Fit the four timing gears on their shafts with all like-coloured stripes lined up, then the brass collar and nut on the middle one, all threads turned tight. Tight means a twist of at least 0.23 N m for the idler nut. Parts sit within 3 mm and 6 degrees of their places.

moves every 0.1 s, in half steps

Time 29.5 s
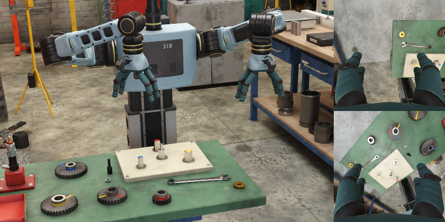C519 R471612625500600500411500545112t519434631i519566631m481566631r481434631e405582655 L568617630500600500403500477112t519566631i519434631m481434631r481566631e589574703

hold
Rt500502500i500498500m500498500r500502500
R503506499t500512500i500488500m500488500r500512500
R505516496e505500499
R507526488t500511500i500489500m500489500r500511500e507496500
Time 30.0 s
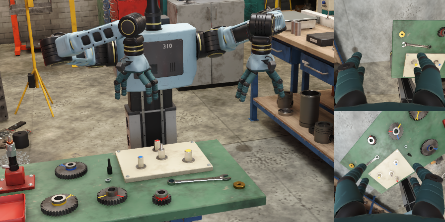C519 R471613624500600500411500546095t519445631i519556632m481556632r481444632e405582655 L569617630500600500403500477112t519566631i519434631m481434631r481566631e589574703

R509534484t500511499i500490499m500490499r500510499e508498498
R512544479t500511500i500489500m500489500r500511500e513508494
R514554476t500511500i500489500m500489500r500511500e514514492
R517562471t500512500i500488500m500488500r500512500e521526487
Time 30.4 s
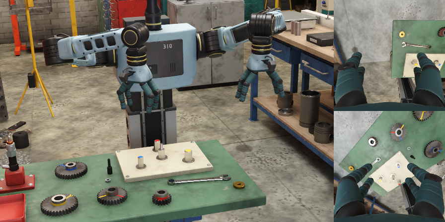C519 R474621620500600501411499546070t519458631i519544631m481544631r481456631e407582654 L569617630500600500403500477112t519566631i519434631m481434631r481566631e589574703

R520568465t500512500i500489500m500489500r500511500e524528486
R523576465t500512500i500489500m500489500r500511500
R524578463t500505500i500488500m500488500r500512500
R522580462t500505500i500495500m500495500r500505500
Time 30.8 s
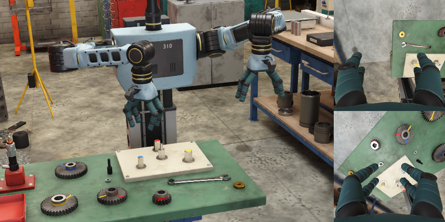C519 R478633613500600501411499546045t519470631i519531631m481531631r481469631e411587652 L569617630500600500403500477112t519566631i519434631m481434631r481566631e589574703

R523580460t500504500i500495500m500495500r500505500
R523582460t500506499i500492498m500492498r500508498
R523580460t500502500i500498500m500498500r500502500
R524580463i500498500m500498500r500502500
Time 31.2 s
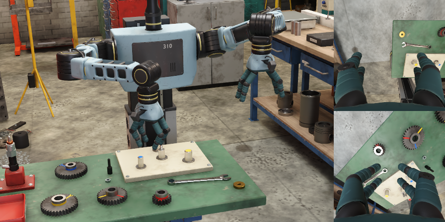C519 R482647606500600501411499546036t519474631i519526631m481526631r481474631e418593650 L569617630500600500403500477112t519566631i519434631m481434631r481566631e589574703

R524582463
R523580465
R520578465
R517572471
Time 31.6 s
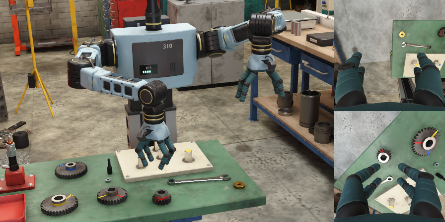C519 R485660600500600501411499546037t519474631i519526631m481526631r481474631e426599649 L569617630500600500403500477112t519566631i519434631m481434631r481566631e589574703

R514564476
R511556481
R509548484
R505540491
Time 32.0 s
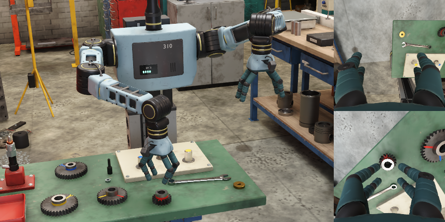C519 R487669597500600501411499545037t519474631i519526631m481526631r481474631e432605649 L569617630500600500403500477112t519566631i519434631m481434631r481566631e589574703

R503532495
R499520497
R500510500
hold
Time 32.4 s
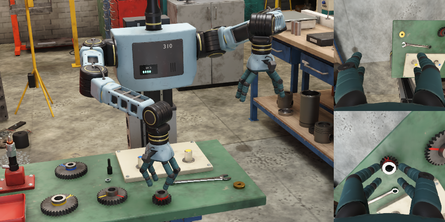C519 R488673596500600501411500546037t519474631i519526631m481526631r481474631e435607650 L569617630500600500403500477112t519566631i519434631m481434631r481566631e589574703

R498500503
hold
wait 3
R498498503
R497496505
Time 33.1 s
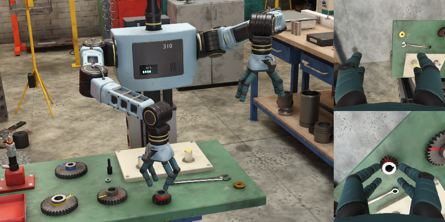C519 R488673596500600500411500546037t519474631i519526631m481526631r481474631e434607650 L569617630500600500403500477112t519566631i519434631m481434631r481566631e589574703

hold
hold
hold
R498512503
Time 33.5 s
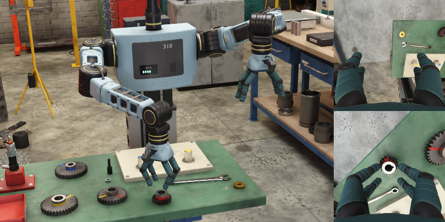C519 R488673596500600500411500546037t519474631i519526631m481526631r481474631e434607650 L569617630500600500403500477112t519566631i519434631m481434631r481566631e589574703

R500526504
R500538504
R498542503
R498536503
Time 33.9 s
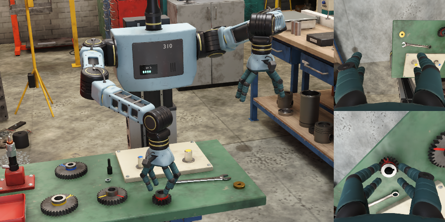C519 R488678596500600501411500545037t519474631i519526631m481526631r481474631e435609650 L569617630500600500403500477112t519566631i519434631m481434631r481566631e589574703

R498530503
R498518503
hold
hold
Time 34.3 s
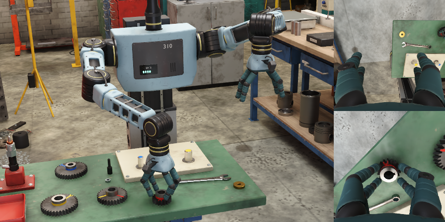C519 R488682596500600501411500546037t519474631i519526631m481526631r481474631e436611650 L569617630500600500403500477112t519566631i519434631m481434631r481566631e589574703

Rt500506500i500494500m500494500r500506500
Rt500502499i500497499m500497499r500503499
Rt500507498i500489497m500489497r500511497
Rt500505500i500495500m500495500r500505500
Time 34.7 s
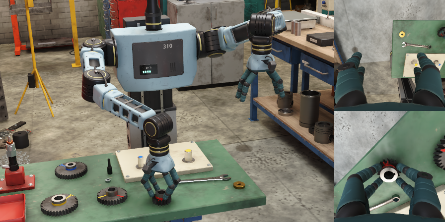C519 R488682596500600500411500546028t519477630i519522630m481522630r481478630e436611650 L569617630500600500403500477112t519566631i519434631m481434631r481566631e589574703

Rt500503501
Rt500503501i500498501m500498501r500497501
Rt500501500i500499500m500499500r500501500
Rt500507497i500490496m500490496r500511496
Rt500510496i500484494m500484494r500518494
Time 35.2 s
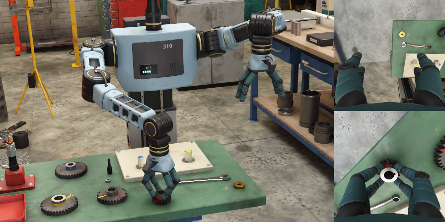C519 R488682596500600500411500546018t519482631i519517630m481517630r481482630e436611650 L569617630500600500403500477112t519566631i519434631m481434631r481566631e589574703

Rt500508497i500488495m500488495r500513495
Rt500508497i500487495m500486495r500514495
hold
Rt500508497m500486494r500514494
Ri500486494r500515494
Rt500509497m500485494
Ri500485494r500516494
Rt499509497
R498486503i500484493m500484493r500517493
R497470505m500483493r500518493
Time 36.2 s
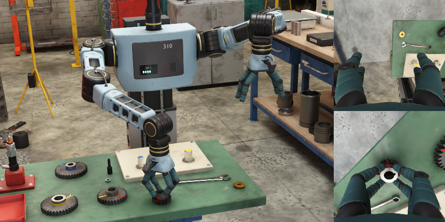C519 R488682596500600501411500546014t519484630i519515630m481515630r481484630e436611650 L569617630500600500403500477112t519566631i519434631m481434631r481566631e589574703

R499444513498498499500t500510496m500483492r500518492
R501418526498494499500i500483492m500482492
R502404552500490500500t500511495i500481491m500480491r500520491
R506402585500488500500
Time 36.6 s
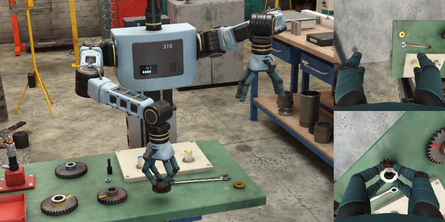C519 R489672600500600500410500543014t519485629i519514629m481515630r481484630e430606649 L569617630500600500403500477112t519566631i519434631m481434631r481566631e589574703

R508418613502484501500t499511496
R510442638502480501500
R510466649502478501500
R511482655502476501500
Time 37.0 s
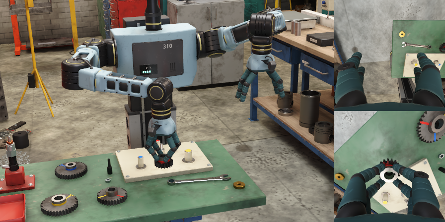C519 R491661620500600499406500534014t519485629i519514629m481515630r481484630e420600649 L569617630500600500403500477112t519566631i519434631m481434631r481566631e589574703

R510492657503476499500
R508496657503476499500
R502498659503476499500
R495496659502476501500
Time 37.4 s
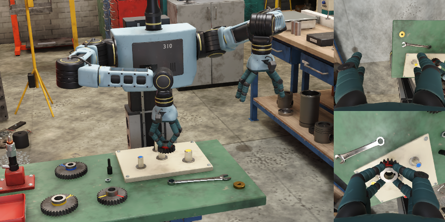C519 R492660645500600499402501521014t519485630i519514629m481515630r481484630e416599650 L569617630500600500403500477112t519566631i519434631m481434631r481566631e589574703

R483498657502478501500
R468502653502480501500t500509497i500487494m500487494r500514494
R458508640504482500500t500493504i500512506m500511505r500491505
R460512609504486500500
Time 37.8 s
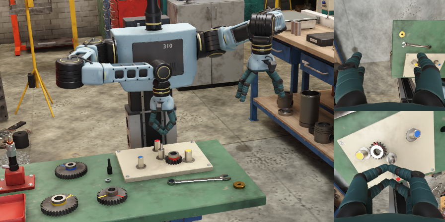C519 R489660670500600499400500509000t519491628i519504626m481506627r481493627e416599650 L569617630500600500403500477112t519566631i519434631m481434631r481566631e589574703

R472510564
Rm500505502
hold
Rr500499500
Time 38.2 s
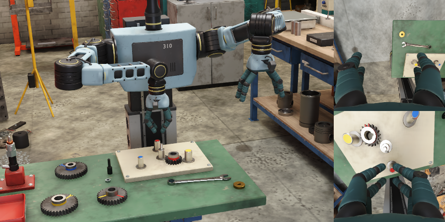C519 R486662678500600500400500505014t519485631i519515631m481515631r481485631e415601650 L569617630500600500403500477112t519566631i519434631m481434631r481566631e589574703

R499498502500500500500 Lt500498500i500502500m500502500r500497500
R493492489 L490504506500498500500t500488500i500512500m500512500r500488500
R486484473 L478510510500496500500t500488500i500512500m500512500r500488500
R475474448 L463520516500490500500t500489500i500511500m500511500r500489500
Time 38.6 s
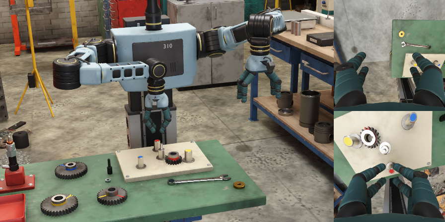C519 R484660675500600500400500505014t519485631i519515631m481515631r481485631e413600650 L567618631500600500403500476095t519555631i519444631m481444631r481556631e589574703

R467464425 L451528520500486500500t500489500i500511500m500511500r500489500
R457454403 L440536523500480500500t500489500i500511500m500511500r500489500
R449446389 L430544529500474500500t500489500i500511500m500511500r500489500
R445442380 L419550531500466500500t500489500i500511500m500511500r500489500
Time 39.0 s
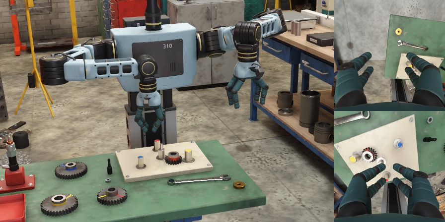C519 R477653659500600500400500505014t519485631i519515631m481515631r481485631e402597653 L557625634500600500407500464070t519542631i519456631m481456631r481544631e590575703

R442438373 L413556535500460500500t500489500i500511500m500511500r500489500
R442438373 L407558536500456500500t500489500i500511500m500511500r500489500
R443438372 L406560538499452502500t500490500i500512500m500512500r500488500e482496483
R445442380 L406560538501450503500t500495500i500506500m500506500r500495500e476498477
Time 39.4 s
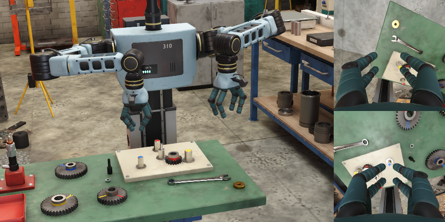C519 R468643638501600501400501505014t519485631i519515631m481515631r481485631e394595657 L542634640501600500419500442045t519529631i519469632m481469632r481531632e588575701

R451446390 L408558539501448503500t500496500i500505500m500505500r500495500
R458454409 L408558539501448503500t500495498i500507498m500507498r500493498
R468464428 L408558539499448502500t500498500i500502500m500502500r500498500
R479476453 L409560537500448500500i500502500m500502500r500498500
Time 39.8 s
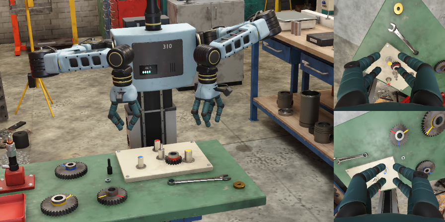C519 R461635623501600501400501505014t519485631i519515631m481515631r481485631e394593658 L526645646500600500440500420036t519526631i519473631m481473631r481527631e583575697

L407560536500450500500
L407560536499452502500
L409562537499454502500
R501498503 L416562537499460502500
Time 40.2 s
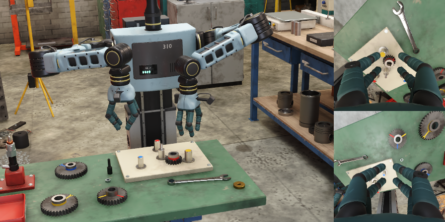C519 R460634620500600500400500505014t519485631i519515631m481515631r481485631e394592657 L511655652501600500463500407037t519526631i519473631m481473631r481527631e574576690

R501498503 L425560533501466503500
L436556525501474503500e446514469
L448550521499480502500e451512473
L462542517e465516480
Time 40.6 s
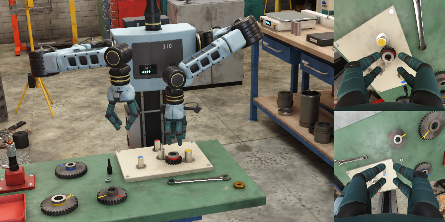C519 R460634620500600500400500505014t519485631i519515631m481515631r481485631e394592657 L500664655500600500478500402037t519526631i519473631m481474631r481527631e565578684

L476536514500494500500e479518485
L489524507e487514490
L497514505
hold
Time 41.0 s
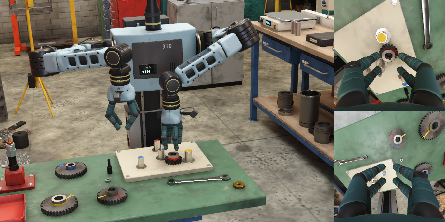C519 R460634620500600500400500505014t519485631i519515631m481515631r481485631e394592657 L498668657500600500479500402037t519526631i519473631m481474631r481527631e562580682

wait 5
R503498502 L502498504
hold
hold
R503500502
hold
hold
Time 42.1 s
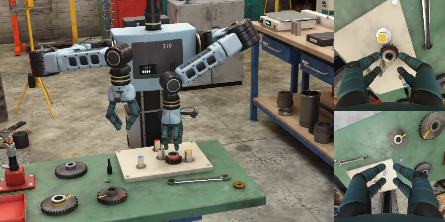C519 R460634620500600500400500505014t519485631i519515631m481515631r481485631e394592657 L498668657500600500479500402037t519526631i519473631m481474631r481527631e562580682

L501512503
L503526502
L503538502
L503542502
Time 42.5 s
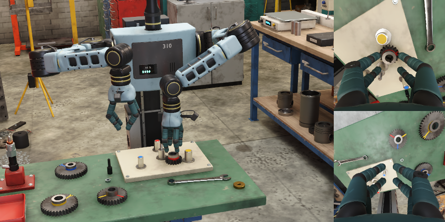C519 R460634620500600500400500505014t519485631i519515631m481515631r481485631e395592657 L498672657500600500479501402037t519526631i519473631m481474631r481527631e562582682

L501540503
L501532503
hold
L501508503
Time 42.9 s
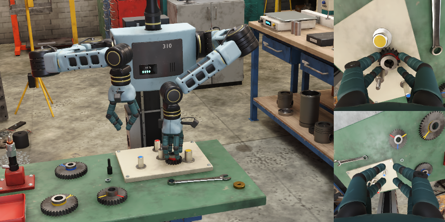C519 R461634620500600500400500505014t519485631i519515631m481515631r481485631e395592657 L498678657500600501479501402037t519526631i519473631m481474631r481527631e560585681

hold
Lt500494500i500506500m500506500r500494500
Li500511500m500511500r500489500
Lt500494500i500505500m500505500r500495500
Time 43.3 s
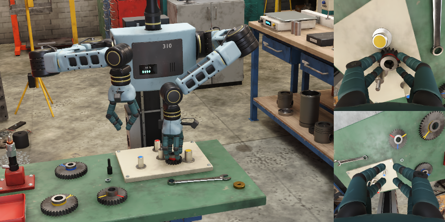C519 R461634620500600500400500505014t519485631i519515631m481515631r481485631e395592657 L498678657500600500479500402028t519522631i519478631m481478631r481522631e560585681

Lt500494500i500506500m500506500r500494500
Lt500497499i500503499m500504499r500497499
Lt500494497i500511496m500511496r500489496
Lt500490495i500518492m500519492r500482492
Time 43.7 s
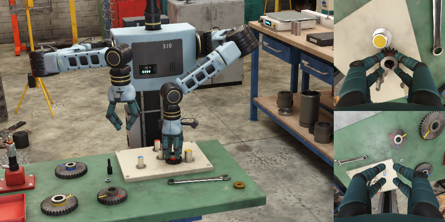C519 R460634620500600500400500505014t519485631i519515631m481515631r481485631e395592657 L498678657500600500479500402018t519517631i519483631m481482631r481517631e560585681

Li500515494m500516494r500484494
Lt500493497m500514494
Lm500513495
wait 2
L501482503
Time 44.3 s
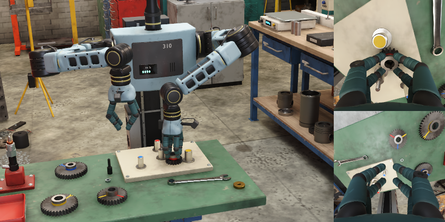C519 R461634620500600500400500505014t519485631i519515631m481515631r481485631e394592657 L498678657500600500479500402015t519515629i519485630m481484630r481516630e560585681

L499464502
L497440501499498502500
L489420498499496502500
L472406488500494500500t500492497i500515493m500515493r500483492
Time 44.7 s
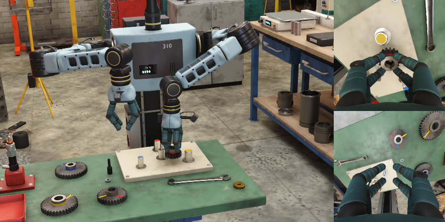C519 R461634620500600500400500505014t519485631i519515631m481515631r481485631e394592657 L498672657500600500480500402015t519515629i519485630m481484630r481516630e562581682

L450404482500492500500t500491497i500517492m500518492r500481491
L424430491500492500500t499489496i500520491m500520491r500479490
L411460510500490500500i500519491
L429482554500490500500r500479490
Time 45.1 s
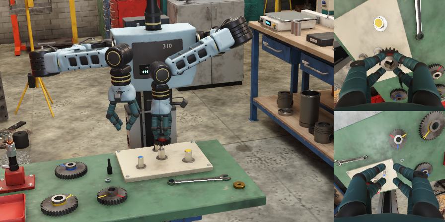C519 R461634620500600500400500505014t519485631i519515631m481515631r481485631e395592657 L489658654500600500484500401013t519515629i519485630m481485630r481516630e554577681

L459494594500488500500e475472506
L488502623499490502500
L506512629499490502500
L512526611502492501500
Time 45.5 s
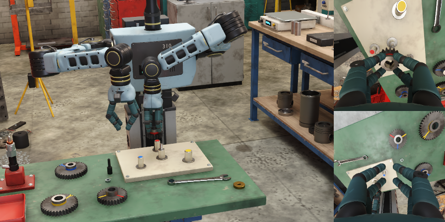C519 R461634620500600500400500505014t519485631i519515631m481515631r481485631e395592657 L482658671500600499491499400013t519515629i519485630m481485630r481516630e551572683

R501498503 L510538587
L506542557503496499500
L503538534
L504524516
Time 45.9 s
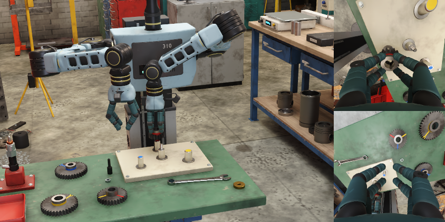C519 R460634620500600500400500505014t519485631i519515631m481515631r481485631e395592657 L483665682500600500494500400013t519515629i519485630m481485630r481516630e550572683

hold
L502502504
hold
hold
hold
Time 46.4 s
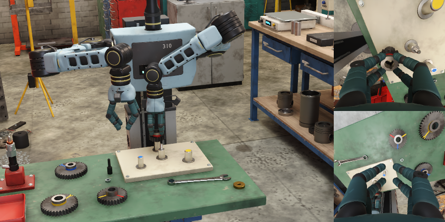C519 R460634620500600500400500505014t519485631i519515631m481515631r481485631e395592657 L484667683500600500494500400013t519515629i519485630m481485630r481516630e549573682

L501498503
L501500503
L501504503
L501506503
L501510503
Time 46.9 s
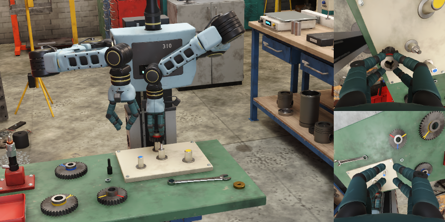C519 R460634620500600500400500505014t519485631i519515631m481515631r481485631e394592657 L483667683500600500494500400013t519515629i519485630m481485630r481516630e549573682

L501510503
L502510501
L502510501
L501510503
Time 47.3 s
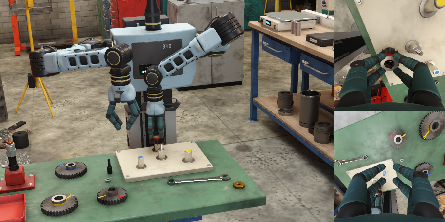C519 R460634620500600500400500505014t519485631i519515631m481515631r481485631e395592657 L483669683500600500494500400013t519515629i519485630m481485630r481516630e548574681

L502512504
L502512504
L501512503
L501510503
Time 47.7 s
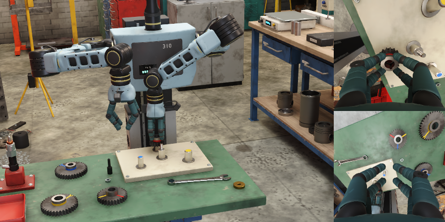C519 R460634620500600500400500505014t519485631i519515631m481515631r481485631e395592657 L483672683500600500494500400013t519515629i519485630m481485630r481516630e547575681

L501510503
L501510503
L501512503
L501512503
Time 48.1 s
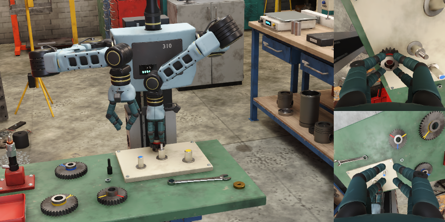C519 R460634620500600500400500505014t519485631i519515631m481515631r481485631e395592657 L483674683500600500494500400013t519515629i519485630m481485630r481516630e546576680

L501512503
L501510503
L501510503499502502500
L501508503
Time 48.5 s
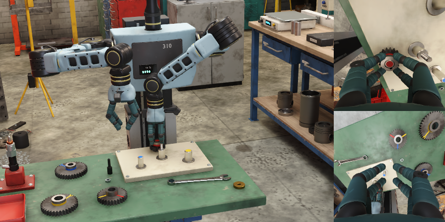C519 R460634620500600500400500505014t519485631i519515631m481515631r481485631e394592657 L483676683500600500494500400013t519515629i519485630m481485630r481516630e546577680

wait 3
L501500503t500492497i500515494m500515494r500484494
Lt500497499i500505498m500505498r500495498
Lt500501500i500499500m500499500r500501500
Lt500503500i500497500m500497500r500503500
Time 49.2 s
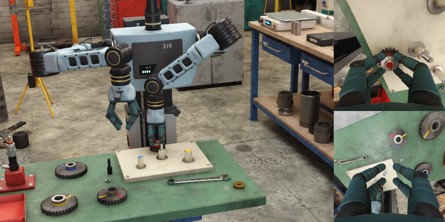C519 R460634620500600500400500505014t519485631i519515631m481515631r481485631e394592657 L483677683500600500493500400016t519516629i519484630m481484630r481517630e546578680

Lt500505500i500495500m500495500r500505500
Lt499509501i500491500m500491500r500509500
Lt499511502i500489501m500491501r500509501
Lt500506502i500493501m500494501r500505501
